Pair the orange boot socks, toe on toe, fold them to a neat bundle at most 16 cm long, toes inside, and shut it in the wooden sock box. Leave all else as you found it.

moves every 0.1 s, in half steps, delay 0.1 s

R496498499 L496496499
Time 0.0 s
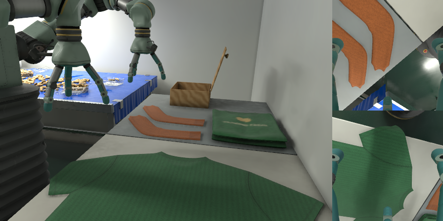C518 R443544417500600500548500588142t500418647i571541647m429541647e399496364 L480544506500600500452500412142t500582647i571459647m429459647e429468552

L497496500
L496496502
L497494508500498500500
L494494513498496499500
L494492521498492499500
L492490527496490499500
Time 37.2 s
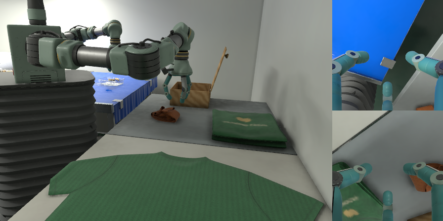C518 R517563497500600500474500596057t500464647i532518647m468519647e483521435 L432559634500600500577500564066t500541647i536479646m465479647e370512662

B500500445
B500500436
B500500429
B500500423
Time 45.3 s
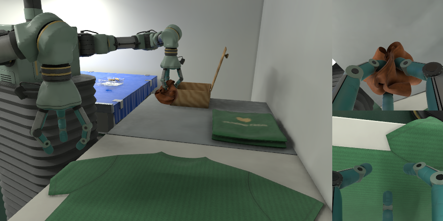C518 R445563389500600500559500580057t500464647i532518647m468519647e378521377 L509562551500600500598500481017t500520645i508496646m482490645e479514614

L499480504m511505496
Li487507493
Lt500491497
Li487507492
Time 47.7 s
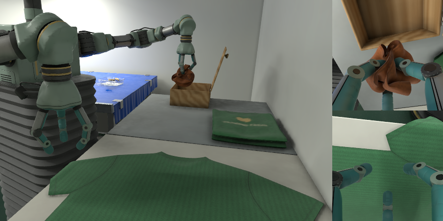C518 R445563389500600500559500580057t500464647i532518647m468519647e378521377 L530551595500600499599500514016t500519646i508496646m483490645e469512626

L555548623504470498500
L538584587503478500500
L521614550
L509628525
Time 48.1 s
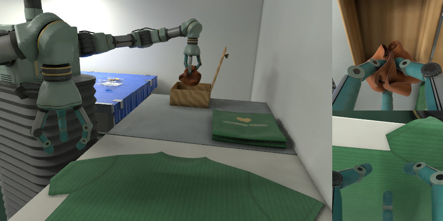C518 R445563390500600500559500580057t500464647i532518647m468519647e378521377 L539557615499600499595501530015t500519646i508497646m484490645e471513624

L503628515e499532504
L500622516e500528503
L501608521500500497500
L502594527
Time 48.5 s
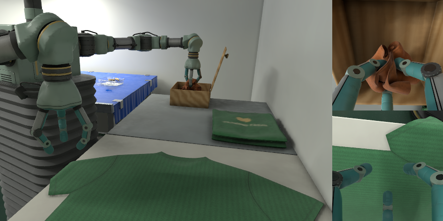C518 R445563390500600500559500580057t500464647i532518647m468519647e378521377 L541576619499600500595501532015t500519646i508497646m484490645e471518624

L503576522
L501558518
L500538510
hold
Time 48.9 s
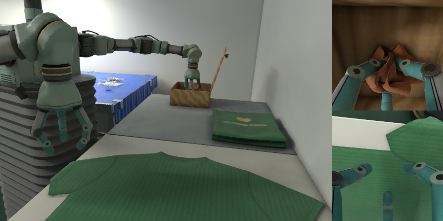C518 R445563390500600500559500580057t500464647i532518647m468519647e378521377 L542590623500600500595500532015t500519646i508497646m484490645e471521623

hold
hold
hold
hold
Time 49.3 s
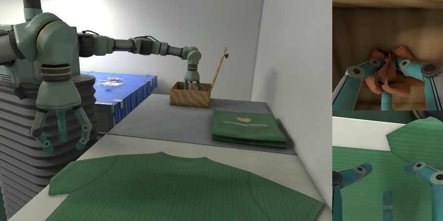C518 R445563389500600500559500580057t500464647i532518647m468519647e378521377 L542592623500600499595500532015t500519646i508496647m484489645e472522623

hold
L497500500t500495497i490505493m507505496
L497498500t500511501i509494500m492497501
Lt500528502i529482501m476487502
L497492500t500532501i534479501m470484502
L498472499t500531499i534480499m471484500
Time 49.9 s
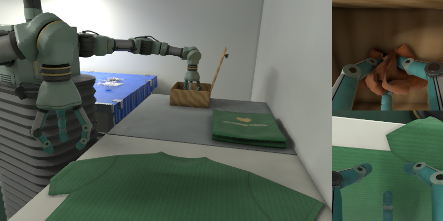C518 R445563389500600500559500580057t500464647i532518647m468519647e378521377 L542592623500600500595500532032t500529647i515492647m477486646e472522623

L497446498t500516499i519489499m478488498
L497410498t500505500i509495499m493496499
L496382499t500498500m501501500
L497364500t500497500
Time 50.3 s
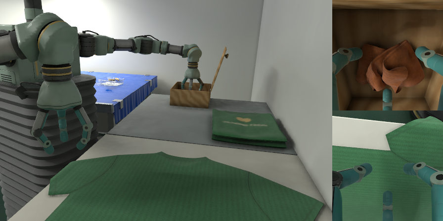C518 R445563390500600500559500580057t500464647i532518647m468519647e378521377 L542585623500600500595500532097t500556646i546473647m449470646e471519624

L496362499
L496378499m502501500
L496404499
L496436499
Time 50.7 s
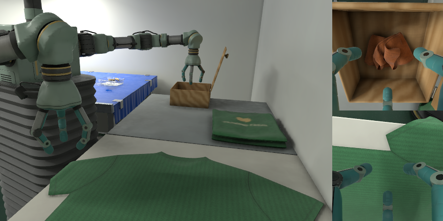C518 R445563389500600500559500580057t500464647i532518647m468519647e378521377 L542565623500600500595500532093t500554646i547473647m453473646e471514623

hold
hold
hold
hold
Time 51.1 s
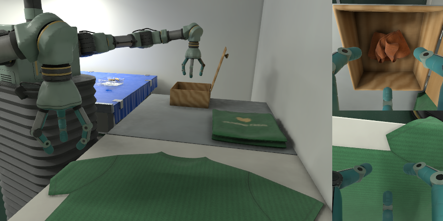C518 R445563390500600500559500580057t500464647i532518647m468519647e378521377 L542560624500600500595500532093t500554646i547473647m453473646e472513623

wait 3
L497496498
hold
hold
L507476488503506492500t500492500i493504500m508505500
L517452478505514484500t500489500i490506500m511506500
L534418461507524472500t500488500i490506500m511506500
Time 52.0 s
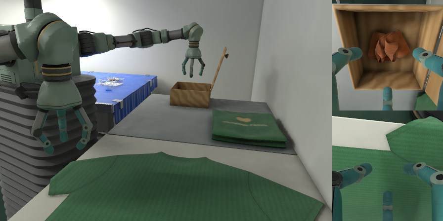C518 R445563390500600500559500580057t500464647i532518647m468519647e378521377 L543558622503600501595497530081t500548646i542476647m458476646e472512623

L545390449510532462500t500488500i490506500m510506500
L557368438509540453500t500497500i496503500m504503500
L563354433508544448500t500489498i485509497m515509497
L566350430505546445500t500499500i498501500m501501500
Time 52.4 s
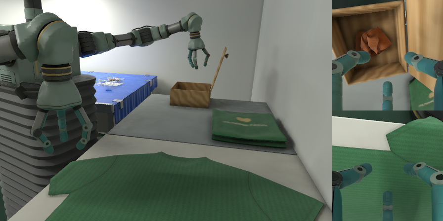C518 R445563389500600500559500580057t500464647i532518647m468519647e378521377 L550544616520598503597479515063t500539646i534480647m466481646e471510622

L568350431502546446500t500489498i488507497m512507497
L575360432498546448500t500501501i503498501m496498501
L585380435497542452500m497498501
L595430445496532463500
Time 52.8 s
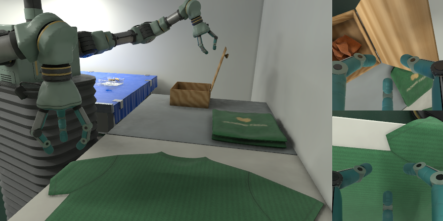C518 R445563389500600500559500580057t500464647i532518647m468519647e378521377 L562522605546589496588454492047t500532646i527485645m473485645e473505620

L598484457
L575534473
L547564486499502494500e518522481
L508574496
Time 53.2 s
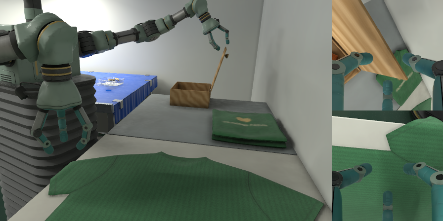C518 R445563389500600500559500580057t500464647i532518647m468519647e378521377 L576519598555583489581444483055t500535646i531482646m469482646e480502611

L477568507499500494500
L442544512498500493500
L414520516497500490500
L390504520497500485500
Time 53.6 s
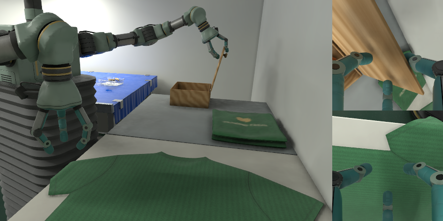C518 R445563390500600500559500580057t500464647i532518647m468519647e378521377 L573529599558581489579441484056t500536647i531482646m469482646e477508616

L376500521495500481500
L362510526495502478500
L354522527495502478500
L350540529495502478500
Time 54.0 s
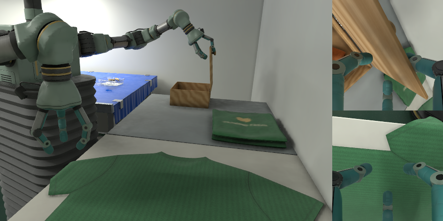C518 R445563389500600500559500580057t500464647i532518647m468519647e378521377 L553530603567574487572432485056t500536647i531482646m469482646e455516636

L351556527495502478500e334552575
L359574523493500479500e333562559
L371588521493502479500
L388598516494502482500
